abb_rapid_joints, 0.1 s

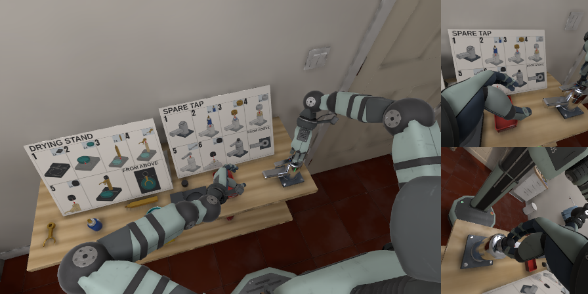R joints 119 11 8 72 -36 -75 -114, 494 -161 149, 2 2 -100, -79 61 0, 17, tips 13 26 104, 20 56 106, 5 56 106, -8 36 47. L joints 109 57 52 133 10 33 -15, 461 74 175, 10 -75 -65, -99 -14 1, 50, tips 13 -8 105, 20 -71 105, 5 -71 105, -8 -34 55. Torso joints 776. Base. Camera 109 218 909, 55 -13 -83, -28 -96 -3
T_ROB_R: MoveAbsJ [119.0,11.4,7.8,71.9,-35.6,-74.5,-113.8], vmax, fine, tool0;
T_ROB_R: g_MoveTo 17.5;
T_ROB_R: Set_thumb [13.4,25.6,103.8];
T_ROB_R: Set_index [20.1,55.7,105.6];
T_ROB_R: Set_middle [5.4,55.8,105.5];
T_ROB_R: Set_ring [-8.2,35.7,47.3];
T_ROB_L: MoveAbsJ [108.8,56.9,52.1,133.4,9.7,32.7,-14.5], vmax, fine, tool0;
T_ROB_L: g_MoveTo 49.9;
T_ROB_L: Set_thumb [12.7,-8.3,104.6];
T_ROB_L: Set_index [19.5,-70.9,105.4];
T_ROB_L: Set_middle [5.2,-70.7,105.3];
T_ROB_L: Set_ring [-8.4,-33.6,55.2];
Set_torso [776.3];
Set_base [0.0,0.0,0.0];

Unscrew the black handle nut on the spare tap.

T_ROB_R: MoveAbsJ [115.1,3.5,4.6,62.6,-43.6,-87.3,-125.8], vmax, fine, tool0;
T_ROB_R: g_MoveTo 2.8;
T_ROB_R: Set_thumb [12.6,36.6,100.2];
T_ROB_R: Set_index [18.6,46.9,103.2];
T_ROB_R: Set_middle [5.4,49.4,103.2];
T_ROB_R: Set_ring [-8.2,35.0,48.0];
T_ROB_L: g_MoveTo 50.1;
T_ROB_L: Set_thumb [12.9,-8.2,104.6];
T_ROB_L: Set_index [19.5,-70.9,105.5];
T_ROB_L: Set_middle [5.2,-70.5,105.3];
T_ROB_L: Set_ring [-8.4,-33.0,55.7];
Set_base [0.0,-0.1,0.0];
